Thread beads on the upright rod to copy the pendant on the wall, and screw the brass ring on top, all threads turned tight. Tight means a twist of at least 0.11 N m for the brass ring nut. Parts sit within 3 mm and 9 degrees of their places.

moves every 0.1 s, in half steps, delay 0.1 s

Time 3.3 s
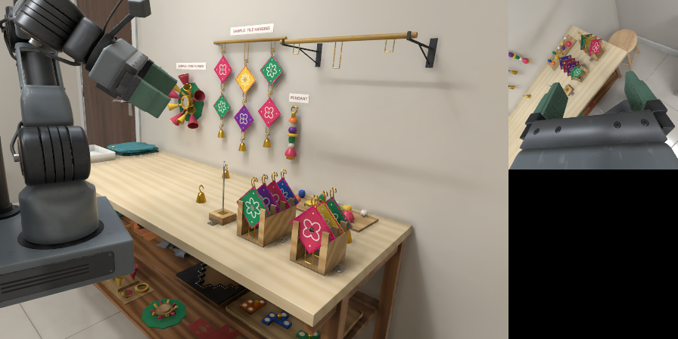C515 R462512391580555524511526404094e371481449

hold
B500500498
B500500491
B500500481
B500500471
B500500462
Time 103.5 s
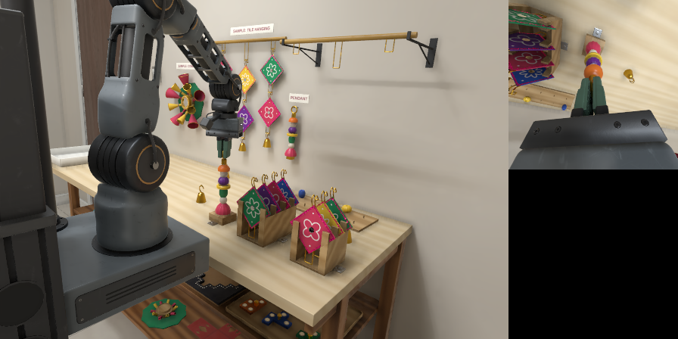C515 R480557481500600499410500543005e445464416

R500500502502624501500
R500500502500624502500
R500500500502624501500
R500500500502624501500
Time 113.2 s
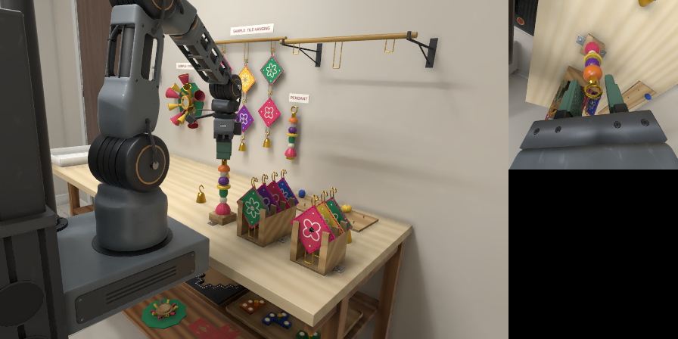C515 R480557482500600500478500597038e445464416

R501498498500376498500
R500498500500376498500
R500500500500376498500
R500500500500376498500
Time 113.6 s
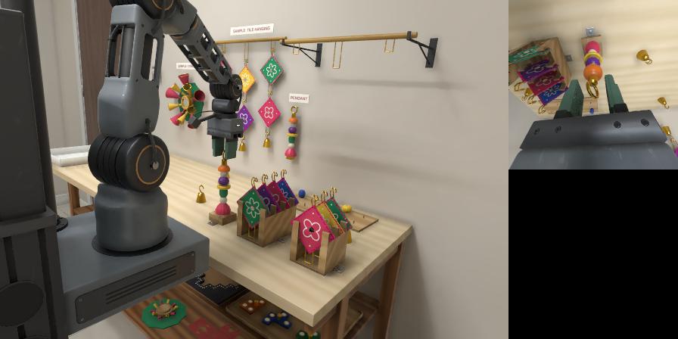C515 R480557482500600500410500544038e445464416

R500500500500378498500
R500500500500378500500
R500500500500378500500
R500500500500378498500
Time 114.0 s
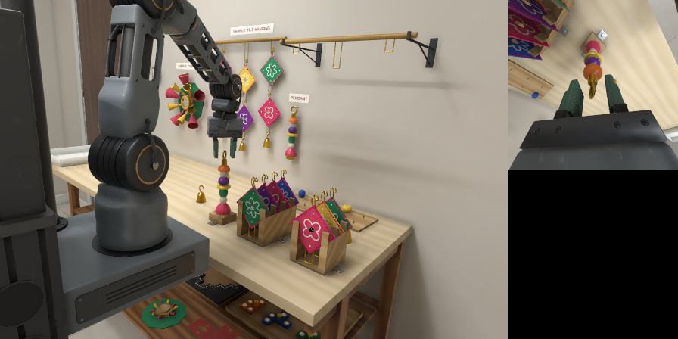C515 R480557482500600500409500458038e445464416

R500500500500376498500
R500500500500376498500
R502500500500376500500
R500500500500376500500
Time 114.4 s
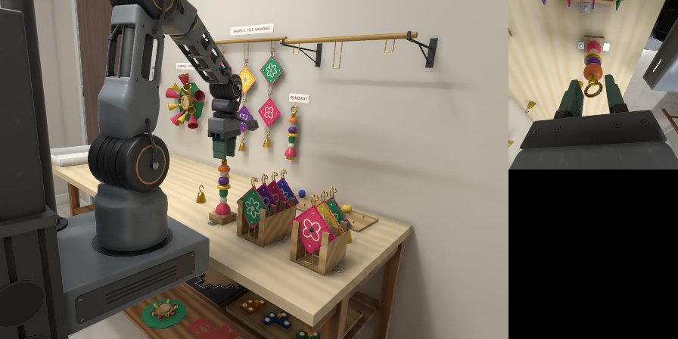C515 R480557482500600500476500403038e445464416

R500500500500378500462
R500500500501378498500
R500500500501386498500
R500500500500428500500
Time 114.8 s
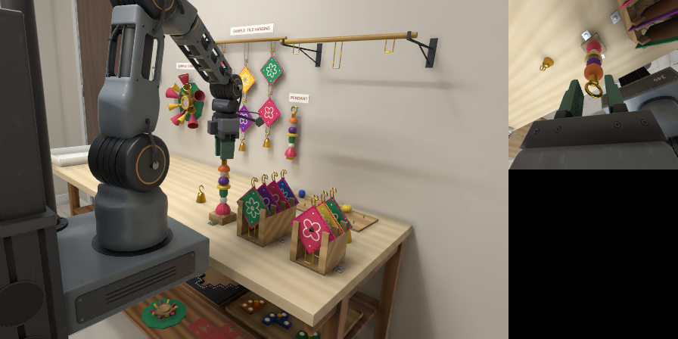C515 R480557482500600500559500419028e445464416

R500500500500476500500
R500500500500502500500
R500500500500516500500
R500500500500556502500
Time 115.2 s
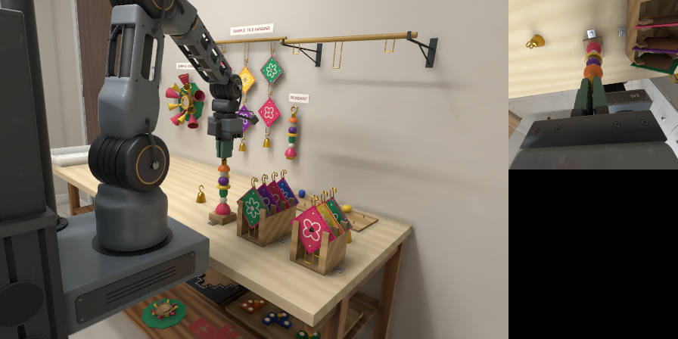C515 R480557482500600500573500432005e445464416

R500500500500598502500
R500500500500620502500
R498500500500624502500
R498500500500624502500
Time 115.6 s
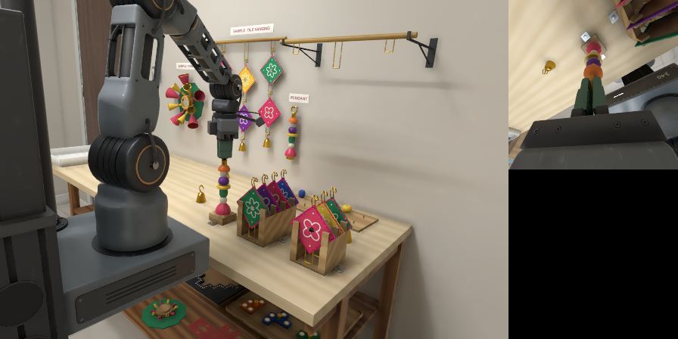C515 R480557482501600500513500401005e445464416

R498500500501624504500
R499500502503624503500
R500500502503626503500
R500500502502626501500
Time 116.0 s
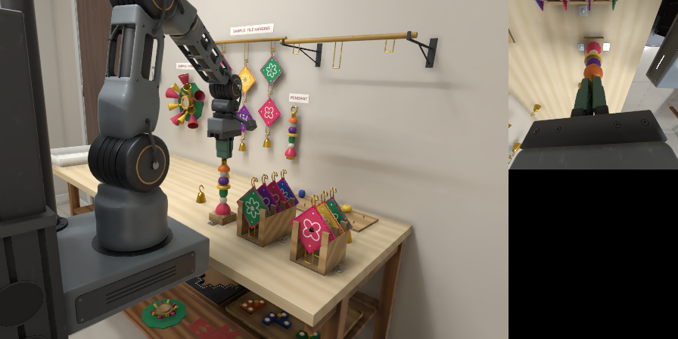C515 R480557482501600499431500428005e445464416

R500500500502624501500
R498500500502624501500
R500500500502626501500
R500500502502626501500
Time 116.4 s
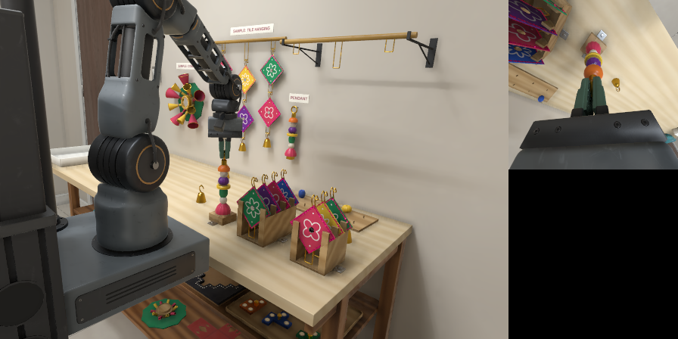C515 R480557481500600499400500509005e445464416

R500500502502624501500
R500500502502624501500
R500500500502626501500
R500500500502626501500
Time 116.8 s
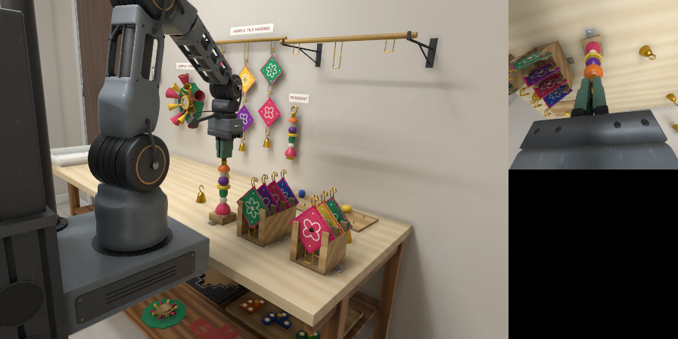C515 R480557482500600499436501577005e445464416

R500500500500624502500
R499500502500624502500
R499500502500624502500
R498500500502624501500
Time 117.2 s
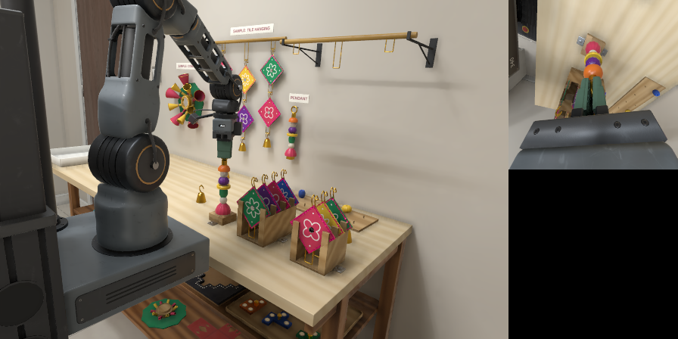C515 R480557482501600499532501595005e445465416

R500502500502626501500
R500502500502626501500
R500502502502624501500
R499502502502618501500
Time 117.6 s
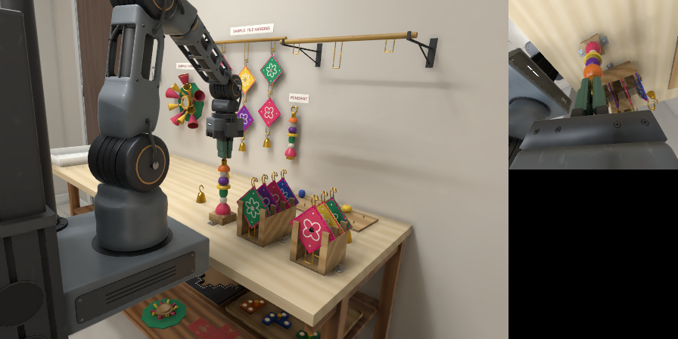C515 R480557482500600499594500534005e445465416

R499502502502604501500
R500502500502566501500
hold
hold
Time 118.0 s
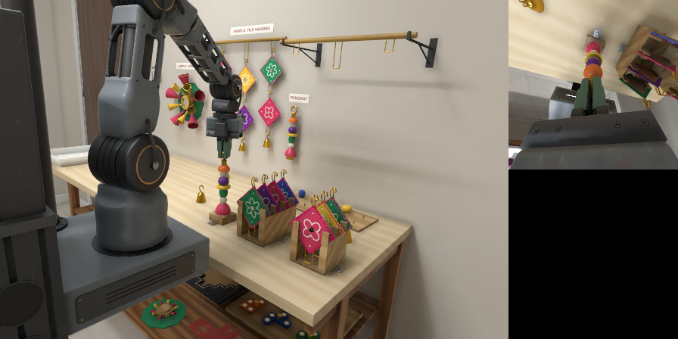C515 R480557482500600499597500474005e445465416

hold
R499500502502496500533
R500500502502494500500
R500500502502492500500
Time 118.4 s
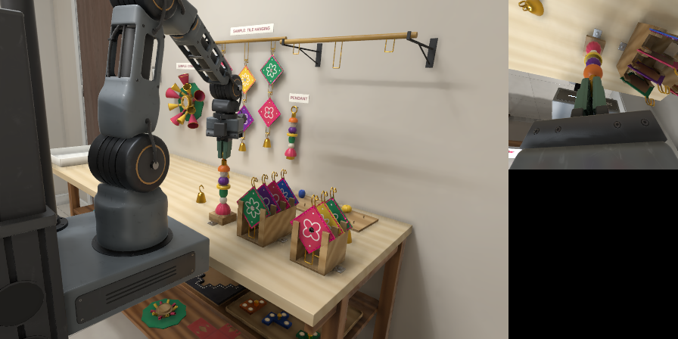C515 R480557482500600499597500476005e445465416

R500500500502484500500
R500500498500446500500
R500500500500404500500
R500500502500382500500
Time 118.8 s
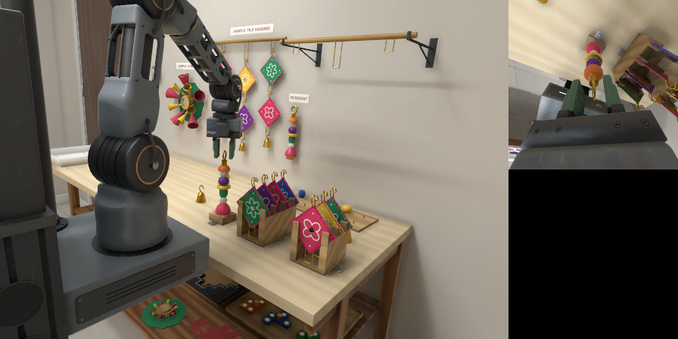C515 R480557482500600500599500513038e445464416

R500500500500378500500
R500500498500376498500
R500500500500376498500
R500500500500376500500
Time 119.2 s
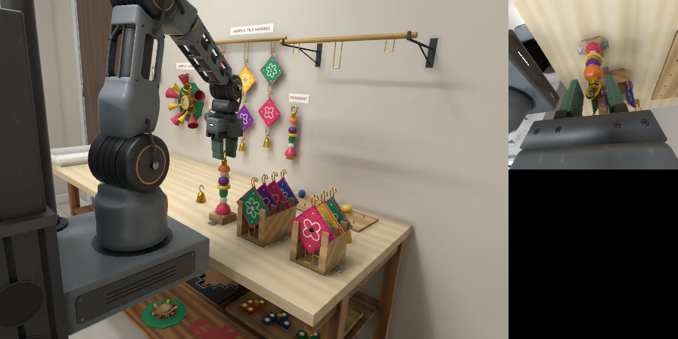C515 R480557482500600500553500585038e445464416

R500500500500376500500
R500500500500376500500
R500498500500376498500
R500500500500378498500
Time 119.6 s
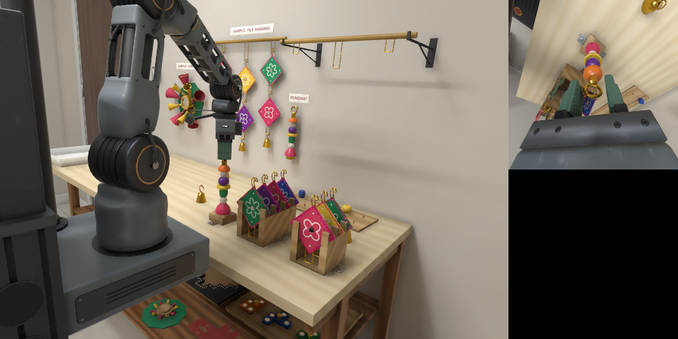C515 R480557482500600500467500594038e445464416

R500500500500378500500
R500500500500378500500
R502500500500376500500
R500500500500376498500
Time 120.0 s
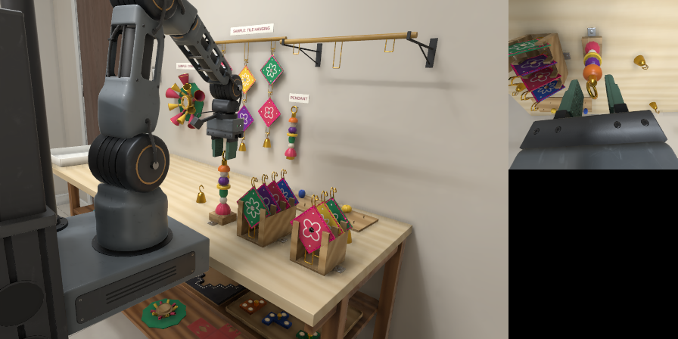C515 R480557482500600500406500534038e445464416

R500500500500376498500
R500500500500378500500
R500500500500378500500
R500500500502376500500
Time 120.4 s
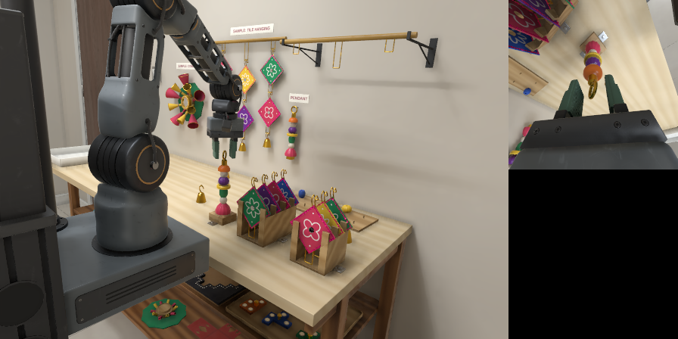C515 R480557482500600500409500459038e445465416

R500500500501376498500
R500500500500376498500
R500500500500376498500
R500500500500378500500
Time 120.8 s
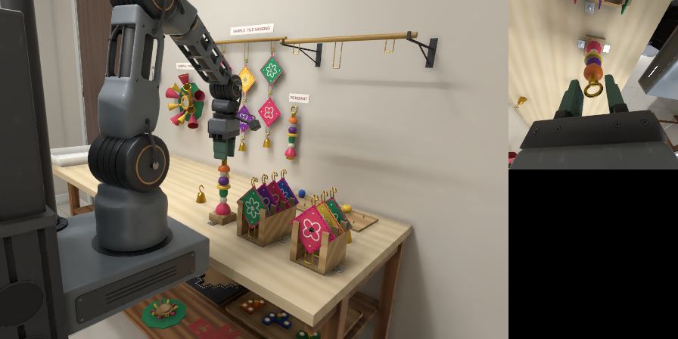C515 R480557482500600500486500401038e445464416

R502500500500378500462
R500500500500376498500
R500500500500384498500
R500500500500430500500
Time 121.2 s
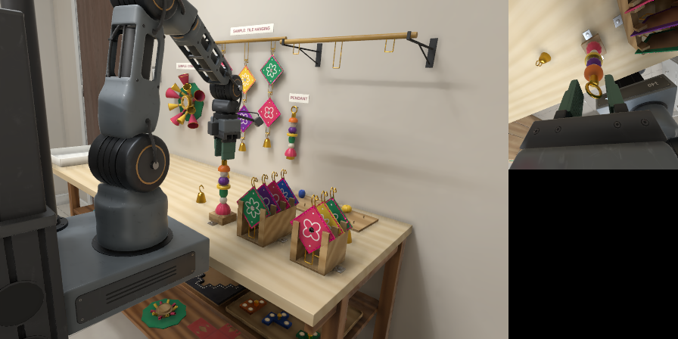C515 R480557482500600500559500419038e445465416

hold
R500500500500502500500
R500500500500516500500
R500500500500556500500
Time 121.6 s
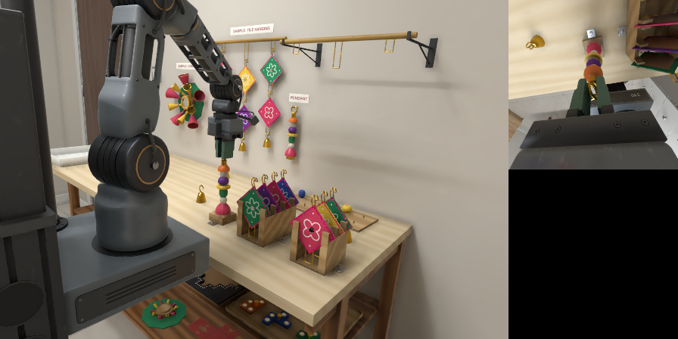C515 R480557482500600500571500430005e445465416

R500500500500598500500
R498500500500620502500
R500500500502624501500
R500500500500624502500
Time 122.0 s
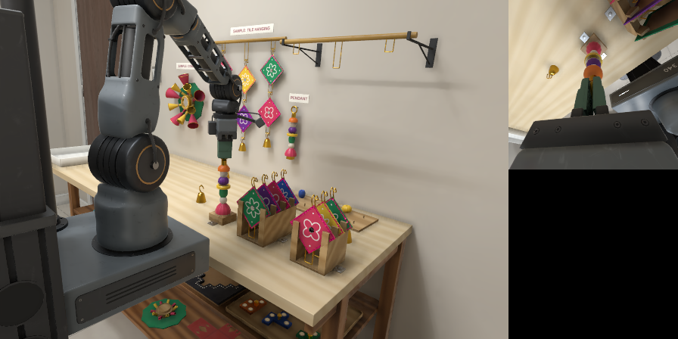C515 R480557482500600500501500400005e445464416

R498500500500624502500
R498500500500624502500
R498500500502624501500
R500500502502626501500
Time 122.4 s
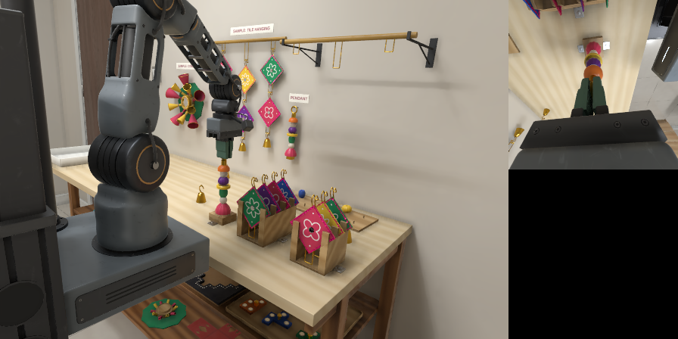C515 R480557482501600499430500428005e445465416

R500500502502626501500
R500500502502624501500
R500500500502624501500
R500500502502624501500
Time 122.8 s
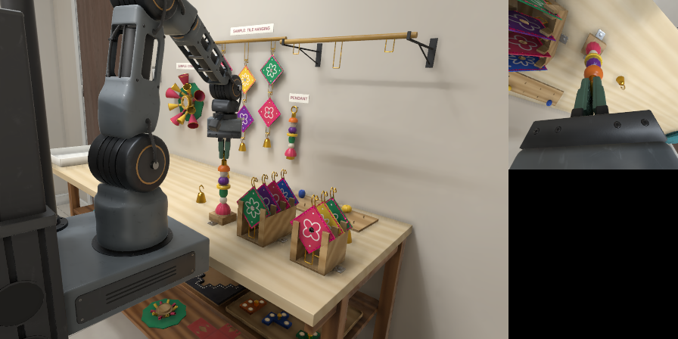C515 R480557482500600499400500510005e445465417

R500500502502626501500
R500500502502626501500
R500500500502624500500
R500500500502624500500
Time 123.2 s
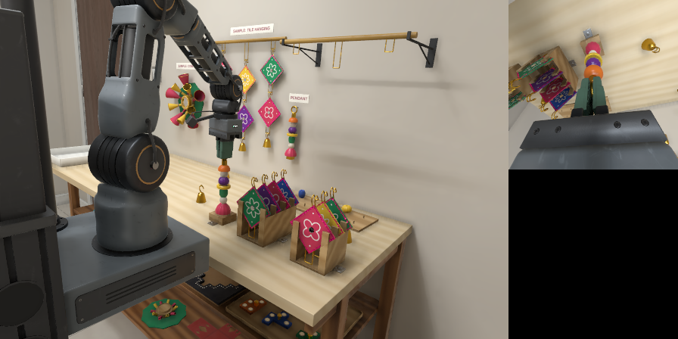C515 R480557482500600499446501584005e445465417

R500500500502624500500
R500500500502626501500
R500500502502624501500
R500500502500624502500
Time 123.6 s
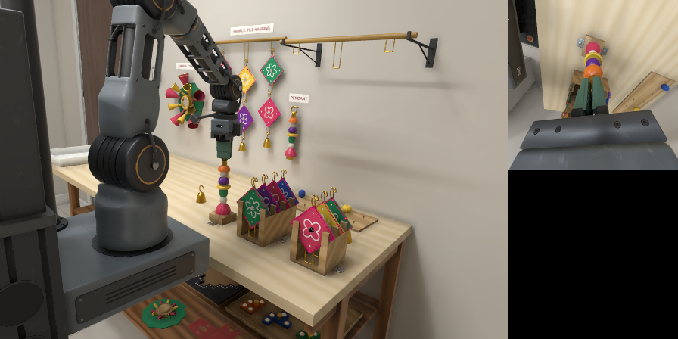C515 R480557481500600500532500595005e445465416

R499500502500622502500
R498500500502608501500
R498500500502586501500
R500500500502550501500
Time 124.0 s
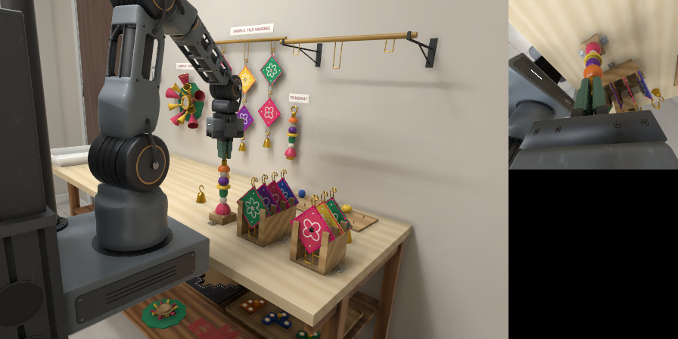C515 R480557482500600499593500536005e445465416

R500500502502520501500
hold
hold
R500500500502522500500
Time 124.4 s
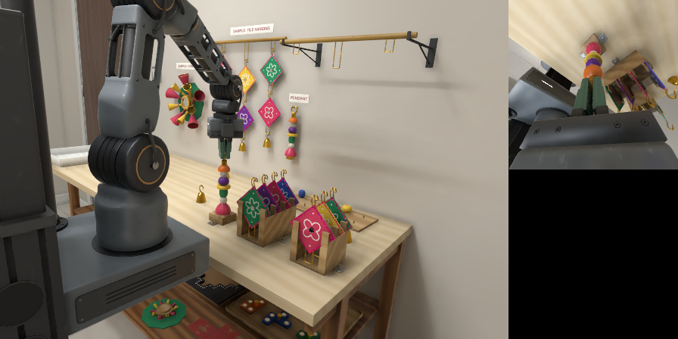C515 R480557482500600499596500528005e445465416

R500500500502542500500
R500500500502552500500
R500500502500550502500
R499500502500534502500
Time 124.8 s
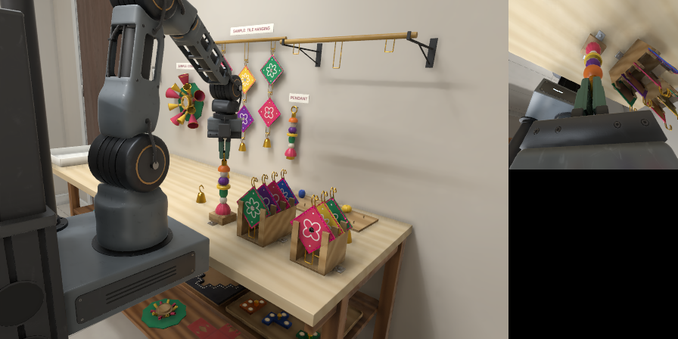C515 R480557482500600500600500496005e445465416

hold
hold
R500500500
R500500500502500500533
R500500500502498500500
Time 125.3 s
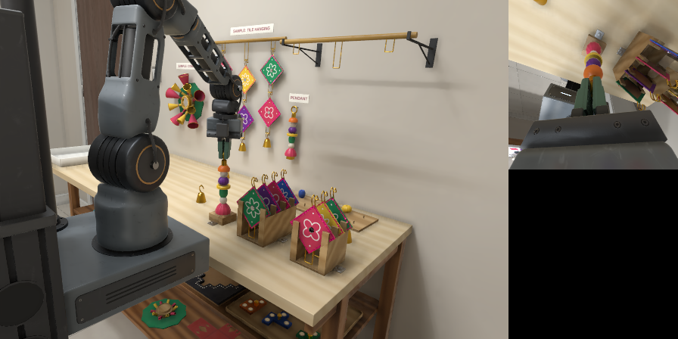C515 R480557482500600499600500490005e445465416

R500500500502496500500
R500500500500494502500
R500500500500486500500
R500500500500446500500
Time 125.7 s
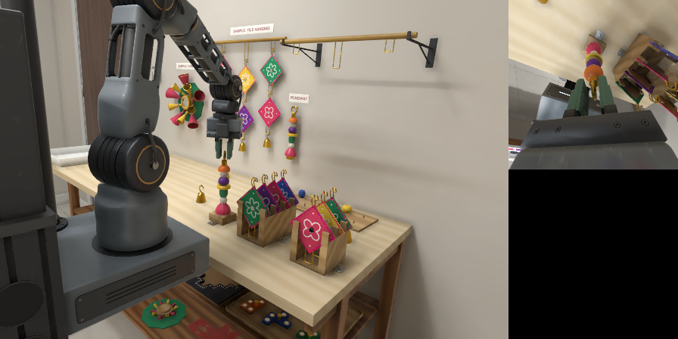C515 R480557482500600500600500496029e445465416

R500500500500404500500
R500500500500384500500
R500500500501380498500
R500500500501378498500
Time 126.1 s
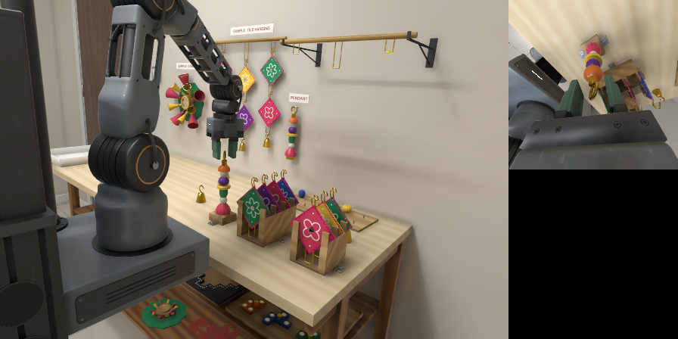C515 R480557482500600500575500566038e445464416

R500498500500378498500
R500498500500378500500
R500500500500378500500
R502500500500378498500
